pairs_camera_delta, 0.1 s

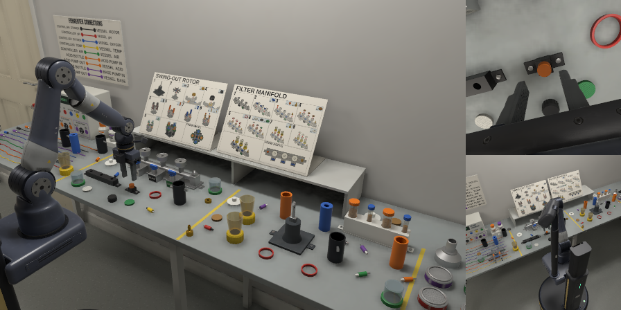R -427 87 1643, 0 90 43, 84 23 -49, 45. Base. Camera 853, -1 -90 -43

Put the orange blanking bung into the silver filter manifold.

position x=+0 y=+4 z=+2 | base forward=+0 left=+0 turn_left=+0.0
